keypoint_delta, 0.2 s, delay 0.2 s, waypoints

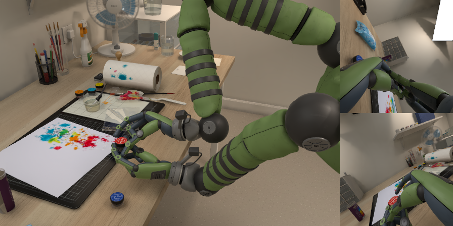R -127 525 753, -85 46 -27, -40 -22 89, 37, tips 15 3 146, 15 76 144, 6 35 76. L -125 535 766, -68 -26 68, 71 -4 70, 10, tips 14 -26 148, 13 -65 145, 6 -37 67. Camera 646, 0 50 87, 100 -1 0

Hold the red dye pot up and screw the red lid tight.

R484499531544500451519502425t500503500i500499500m500498504 L500500500494500494507500507t499476497i506537483m501501500
